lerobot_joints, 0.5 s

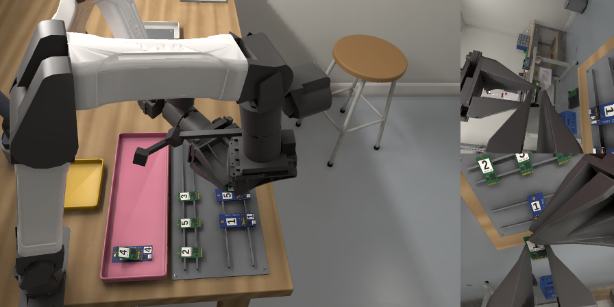R joints 9 16 83 72 93 17, 396 -240 933, 16 -3 -99, 14 99 0, 21. L joints 54 39 108 -54 87 92, 371 -228 929, 53 -85 -5, -7 2 -100, 13. Camera 271 -613 1466, 18 63 -76, 98 -18 8
{"right_j1.pos": 9.5, "right_j2.pos": 16.0, "right_j3.pos": 82.8, "right_j4.pos": 72.2, "right_j5.pos": 93.1, "right_j6.pos": 17.5, "right_grip.pos": 28, "left_j1.pos": 54.4, "left_j2.pos": 38.5, "left_j3.pos": 108.2, "left_j4.pos": -53.7, "left_j5.pos": 86.6, "left_j6.pos": 92.4, "left_grip.pos": 17}

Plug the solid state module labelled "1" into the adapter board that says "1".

{"right_j1.pos": 9.5, "right_j2.pos": 16.0, "right_j3.pos": 82.8, "right_j4.pos": 72.1, "right_j5.pos": 93.1, "right_j6.pos": 17.5, "right_grip.pos": 14, "left_j1.pos": 54.6, "left_j2.pos": 40.3, "left_j3.pos": 105.0, "left_j4.pos": -52.1, "left_j5.pos": 86.5, "left_j6.pos": 92.4, "left_grip.pos": 17}
